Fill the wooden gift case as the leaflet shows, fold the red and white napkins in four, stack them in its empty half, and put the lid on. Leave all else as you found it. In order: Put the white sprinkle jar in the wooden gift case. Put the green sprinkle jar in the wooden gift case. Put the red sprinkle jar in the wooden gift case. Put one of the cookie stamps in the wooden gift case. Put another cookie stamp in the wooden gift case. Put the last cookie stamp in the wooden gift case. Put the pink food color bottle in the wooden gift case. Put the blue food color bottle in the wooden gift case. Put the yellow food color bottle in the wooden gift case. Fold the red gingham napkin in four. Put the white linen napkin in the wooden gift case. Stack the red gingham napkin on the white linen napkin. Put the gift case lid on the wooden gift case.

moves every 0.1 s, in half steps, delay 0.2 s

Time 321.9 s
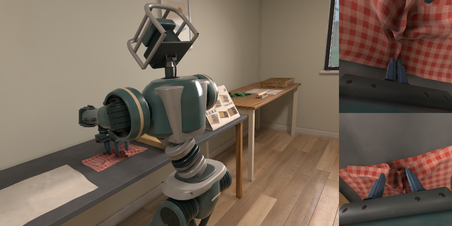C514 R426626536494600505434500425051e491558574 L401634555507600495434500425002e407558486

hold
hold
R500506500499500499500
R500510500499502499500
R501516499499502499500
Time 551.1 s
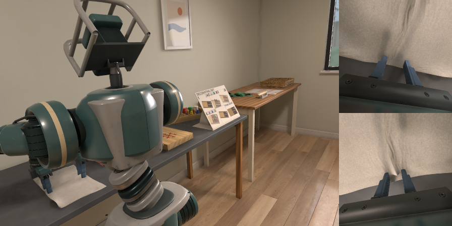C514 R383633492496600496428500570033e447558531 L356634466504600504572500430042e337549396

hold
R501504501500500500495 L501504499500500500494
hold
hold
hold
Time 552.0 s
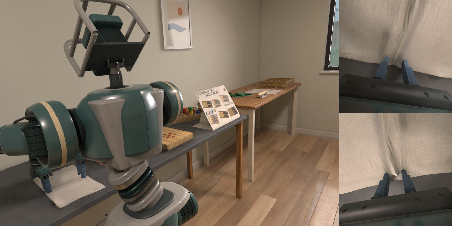C514 R383633492497600497428500570027e447558531 L356634465504600504572500430030e337548396

R499504501500500500495 L500504500500500500494
hold
R501504501500500500497 L500504500500500500497
hold
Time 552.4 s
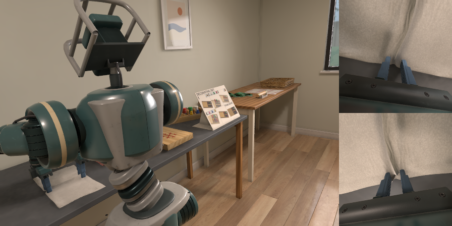C514 R383633492497600497428500570023e447558531 L356634465503600504572500430025e337548396

hold
R501504501500500500497 L500504500500500500496
hold
R499504501500500500497
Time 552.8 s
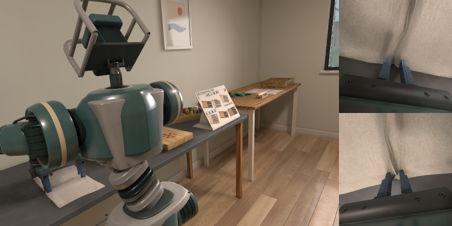C514 R383633492496600497428500570017e447558531 L356634465503600504572500430018e337548396

hold
hold
R501504501500500500497 L500504500500500500494
hold
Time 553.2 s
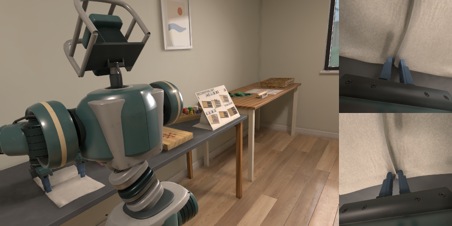C514 R383633492496600497428500570014e447558531 L356634465503600504572500430018e337548396

R501504501500500500497 L500504500500500500497
hold
R500504503500500500497 L500504500500500500497
hold
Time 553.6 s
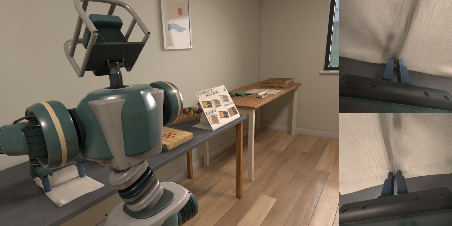C514 R383633492496600496428500570008e447558531 L356634465503600504572500431009e337548397

R501504501501500499505 L500504500500502500504
R501504501501500499495 L500504500500502500495
hold
hold
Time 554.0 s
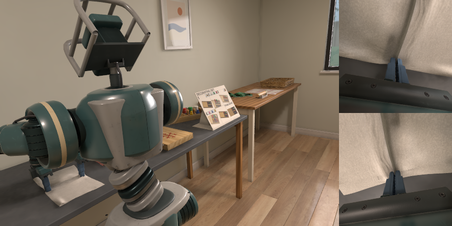C514 R383633492496600497428500570005e447558531 L356634466503600504571500430005e337548397

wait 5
R501502501 L501502499
R501500501 L501500499
L499498499
R500498500 L499496499
hold
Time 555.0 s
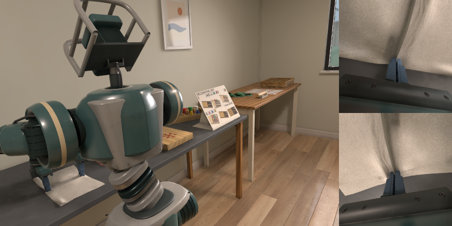C514 R383633492496600497428500570002e447558531 L356634465503600504571500430002e337548396

R500498500
hold
hold
hold
hold
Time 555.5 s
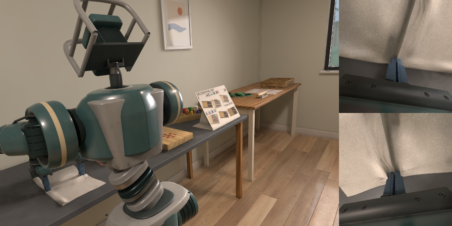C514 R383633492497600497428500570002e447558531 L356633465503600504571500430002e337548396

R500502503
hold
hold
R501500501
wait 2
R501488501 L500488500
R501476501 L500474500
R500468500 L500466500
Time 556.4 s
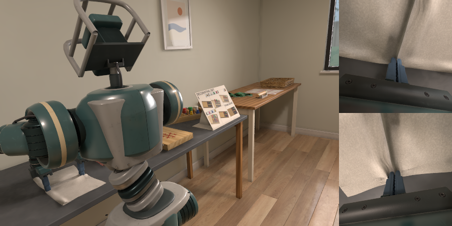C514 R383633492496600497428500570002e447557531 L356633465503600504571500430002e337548396

R500468500 L500468500e497480494
R500468500e503488503 L499470499e500480494
R500470500e500484503 L499470499e497482494
R500482500e500486503 L500482500e497492497
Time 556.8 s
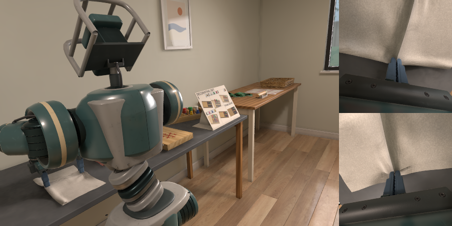C514 R383626493496600497428500570002e447554532 L356626465503600504571500430002e337544395

Le500496500
hold
hold
hold
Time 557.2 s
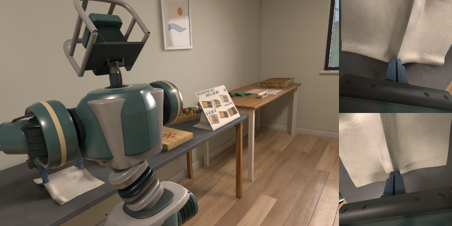C514 R383623493496600497428500570002e447552532 L356623465503600504571500430002e336543394

hold
R501484501 L500482500
R500466503 L499464501501498499500
R498448504 L497448500
R497440503 L497440500
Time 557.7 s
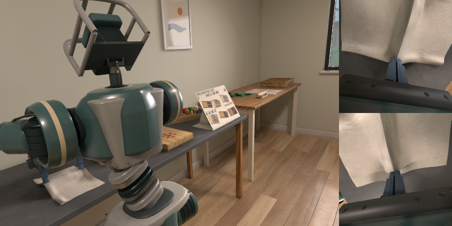C514 R383621493497600497428500569002e448551533 L356621466503600504571500430002e336541394

R497438503 L497434500
R498438504 L499434501
R498436504 L499434501
R498436504499500499500 L499434501
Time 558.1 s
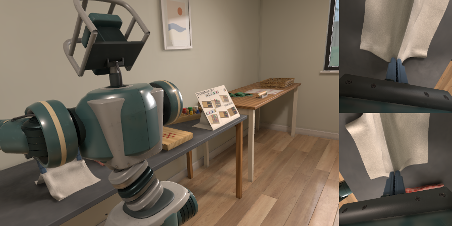C514 R382608493496600497428500569002e448544534 L356608466504600505572500431002e337536391

R498436504 L497434500501498499500
R498436504 L496434501e506468494
R497436503 L497436500
R498438504 L499436501
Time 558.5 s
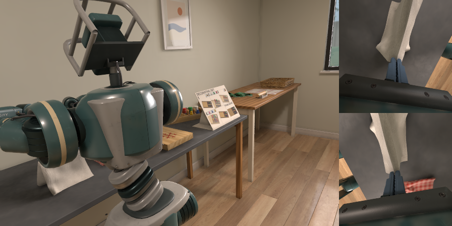C514 R382594494497600496428500569002e449538534 L356594466505600505572500431002e338530389

R498442504500500500500 L497440500
R498446504 L496444501
R500456503 L497456500
R500470503 L499468501499498499500
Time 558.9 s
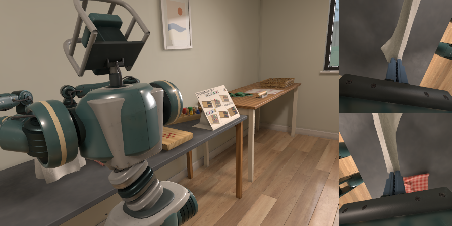C514 R382581494496600496428500569002e449532533 L355581466505600505572500431002e339525389

R500484503 L497482500
L497494500500500500500
R500502500 L499500499
hold
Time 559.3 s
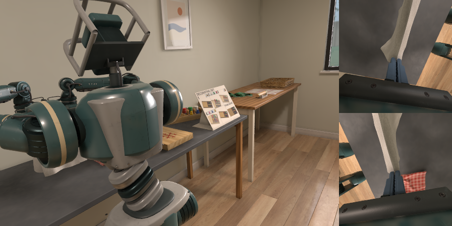C514 R382576494496600495428500569002e449530532 L355575467505600505573500432002e339523389

hold
hold
hold
hold
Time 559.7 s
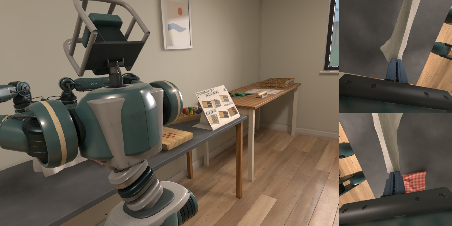C514 R382576494496600496428500569002e449530532 L355575466505600506573500431002e339523389

hold
hold
hold
hold
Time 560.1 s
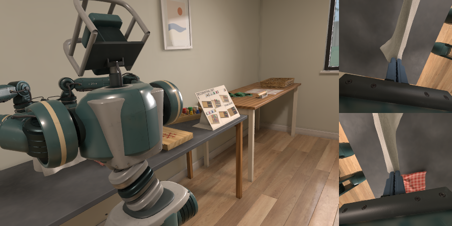C514 R382576494496600496428500569002e449530532 L355575466505600506573500431002e339523389

hold
hold
hold
hold
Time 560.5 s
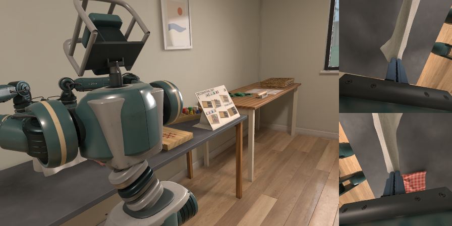C514 R382576494496600496428500569002e449530532 L355575466505600506573500431002e339523389

hold
hold
R501500501 L497500500
R501488501e501482499 L497490500e501484501
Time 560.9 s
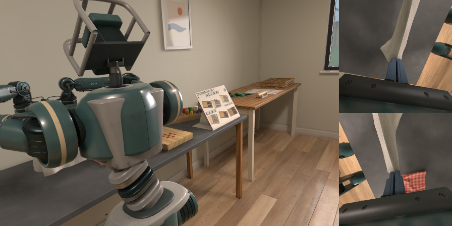C514 R382576494496600496428500569002e449530532 L355575466505600506573500431002e339523389

R500472503e501466499 L499472499e501468501
R500458503e500456500 L499456499e500458500
R501450501e500452500 L499448499e500452500
R501450501e500452500 L497450500e501452501
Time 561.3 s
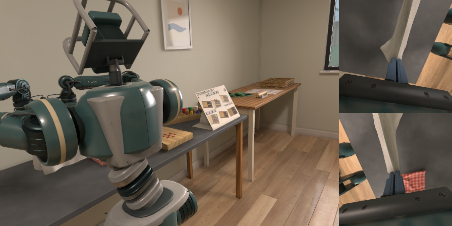C514 R382570494496600496428500569002e449524532 L355569466505600506573500431002e339518389

R501454501e500456500 L499456499e501456501
R500460500e500458500 L499460499e500458500
R499462501e500458500 L499460499e500458500
R500462503e500458500 L497460500e500458500
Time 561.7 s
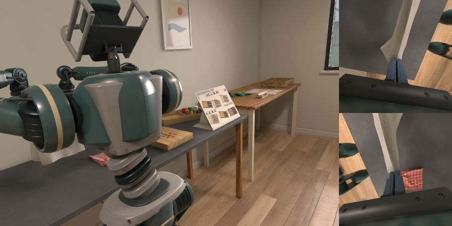C514 R382560494496600496428500569002e449514532 L355560466505600506573500431002e339508389

R501462501e500460500 L497462500e500460500
R501470501e501464501 L499470501e499462501
R501486501e500476503 L499484499e499474501
L499498499
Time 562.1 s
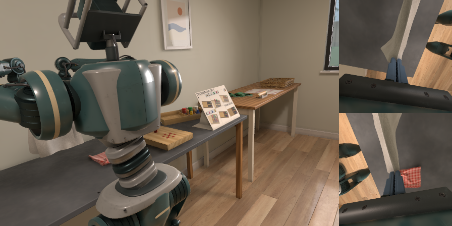C514 R382552494496600496428500569002e449505532 L355551467505600506573500431002e339499389

hold
hold
hold
hold
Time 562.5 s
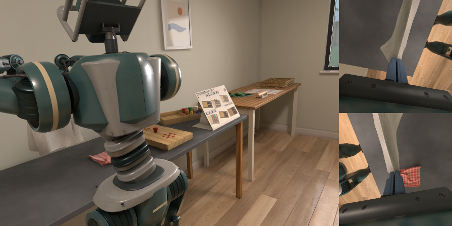C514 R382551494496600496428500569002e449504532 L355550466505600505573500431002e339498389

hold
hold
hold
hold
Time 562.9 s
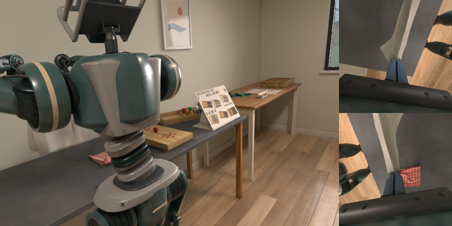C514 R382551494496600495428500569002e449504532 L355550466505600506573500431002e339498389

R493504515504502502500 L488504517503502503500
R485506531507504504500 L478506535507504507500
R478508543511508506500 L469508549511508509500
R473510550514510509500 L465510559512508510500
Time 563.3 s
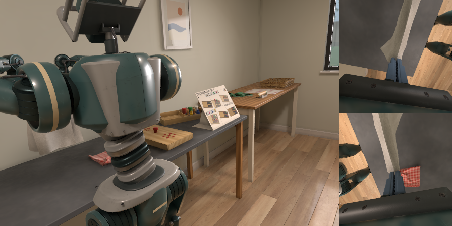C514 R380551497495600498429498570002e449504532 L353550470504600508572503430002e339498391

R470510553514510509500 L462510561514510512500
R470508556512508510500 L462510561514510512500
R472508554514508509500 L462510564514510512500
R472508554514510509500 L463510563514508512500
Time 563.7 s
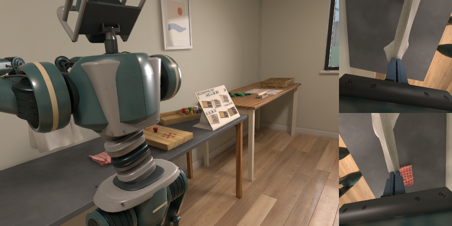C514 R374553507489599507434487574002e449504532 L346552482497599517566514426002e339500398

R472508554514510509500 L463510563515508513500
R472510554515510510500 L462508564517510512500
R470510553515510510500 L462510564515510510500
R470508556515510510500 L460510566515510513500
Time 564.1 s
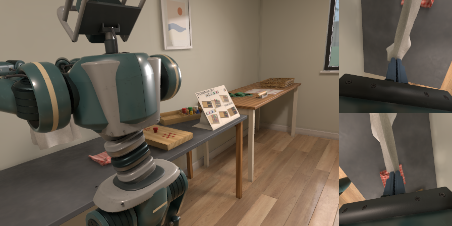C514 R369554517484597516439478576002e449504532 L339553493492596526561525425002e340502405

R472508554512508510500 L462510564515510513500
R472508554512508510500 L462508564515510513500
R470508553514510509500 L462508564514508512500e512514538
R472510552514510509500 L463508563514508512500e513512537
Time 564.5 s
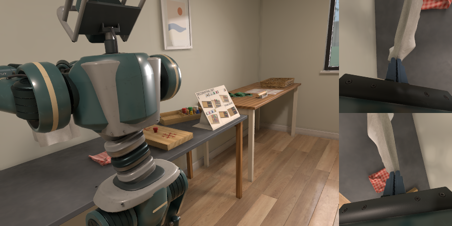C514 R363555528478594526446467578002e448505531 L332555507487592536553537424002e342506412

R473510553514510509500 L463510563514510512500e515516539
R473508553515510510500 L462510561515510513500
R473508550514508509500 L465508559514508512500
R476506548511508509500 L468508553512508510500
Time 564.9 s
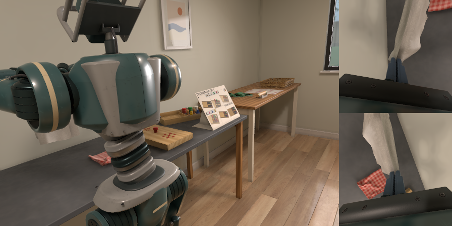C514 R357557539475590536454456577002e445507530 L325556520483587546544548424002e345509421

R481506538510506507500 L472506543511506509500
R487504527508506506500 L479506531510504507500
R493504515 L487504518
R498502507
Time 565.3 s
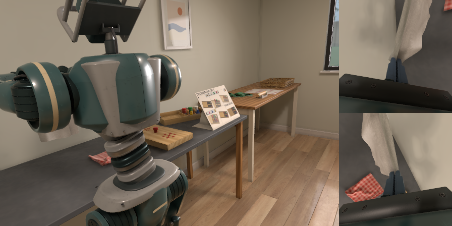C514 R353558547472585544461448576002e443508528 L319557530481582554537557427002e348513427

hold
hold
hold
hold
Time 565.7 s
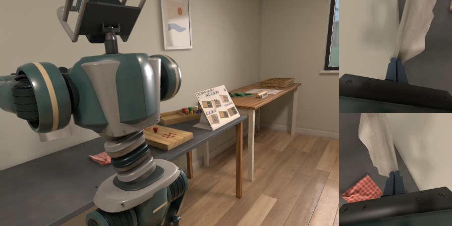C514 R352558549472585545462447576002e443509528 L318557532480581556536559428002e348513428

hold
hold
hold
B500498500
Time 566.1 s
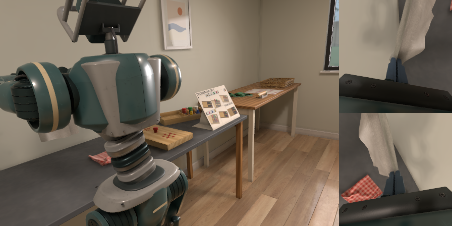C514 R352558549472585545462447576002e443509528 L318558532480581556536559428002e348513428

B500496500
B500493500
B500492500
B500490500
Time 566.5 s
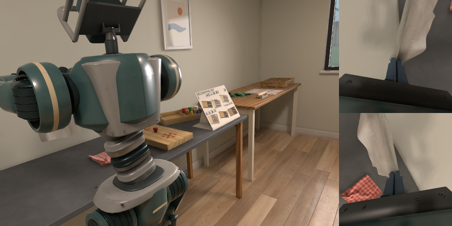C514 R353558550472585545462447576002e444509529 L319557532480581556536559428002e349513429

B500489500
B500487500
B500486500
B500484500
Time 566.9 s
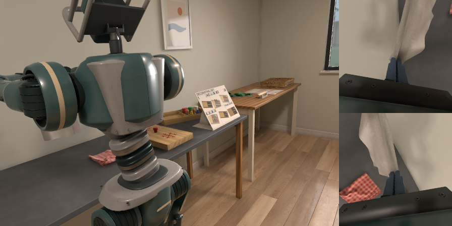C514 R356558553472585545462447576002e447509533 L322558536480581556536559428002e353513433

B500482500
B500481500
B500480500
B500478500
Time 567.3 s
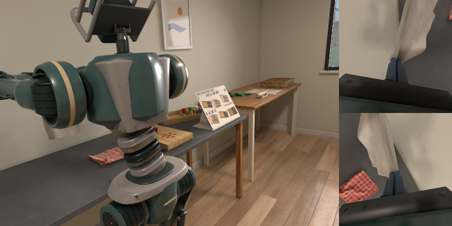C514 R361558558472585545462447576002e452509538 L327558541480581556536559428002e358513438

B500476500
B500475500
B500473500
B500472500
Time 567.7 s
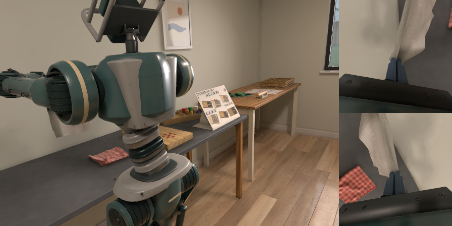C514 R367558565472585545462447576002e459509545 L333558548480581556536559428002e364513445

B500471500
B500470500
B501469500
B501467501
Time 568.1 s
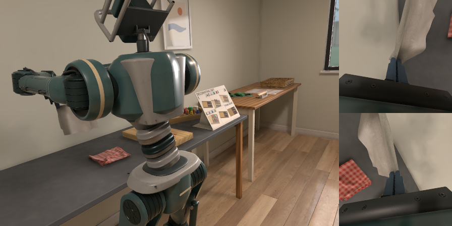C514 R376558573472585545462447576002e467509554 L342557556480581556536559428002e373513454

B500466501
B500465500
B500464500
B500464500
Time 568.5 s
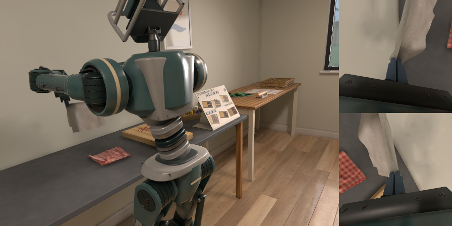C514 R385558584472585545462447576002e477509564 L351558566480581555536559428002e383513464

B500463500
B500462500
B500461500
B500460500
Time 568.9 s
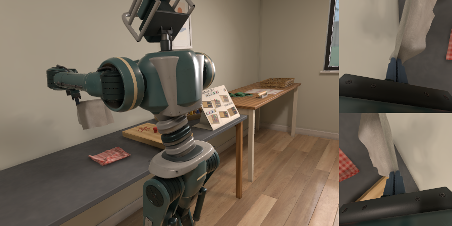C514 R397558596472585545462447576002e487509576 L363557579480581556536559428002e393513476

B500460500
B500460500
B500459500
B500458500
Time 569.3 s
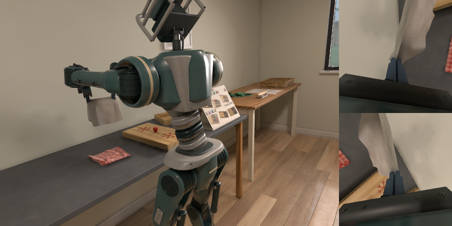C514 R407558607471585545462447576002e499509588 L373558590480581555536559428002e405513488

B500458500
B500458500
B501458501
B501458501
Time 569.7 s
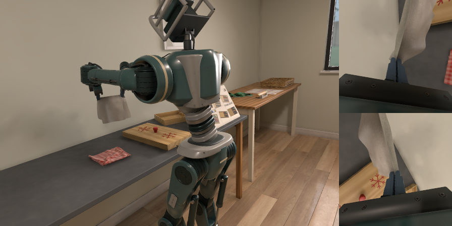C514 R419558620471585545462447576002e511509601 L385557603480581555536559428002e417513501

B500458500
B500458500
B500457500
B500458500
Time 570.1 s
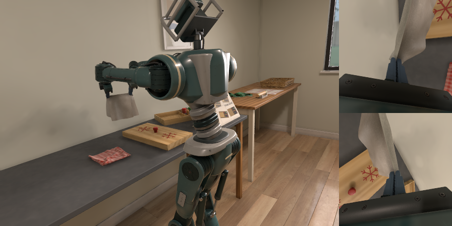C514 R431558633472585545462447576002e523509614 L397558616480581555536559428002e429513514

B500459500
B500458500
B500458500
B500460500
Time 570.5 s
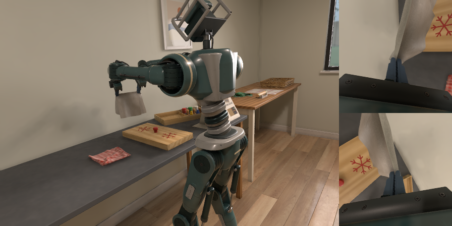C514 R443558646471585545462447576002e535509627 L409558628480581556537559428002e442513527

B500460500
B500461500
B500462500
B500462500
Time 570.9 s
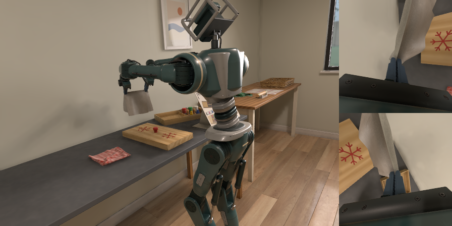C514 R455558658471585545462447576002e547509639 L421558641480581556537559428002e453513539

B500463500
B501464500
B501465500
B500466501
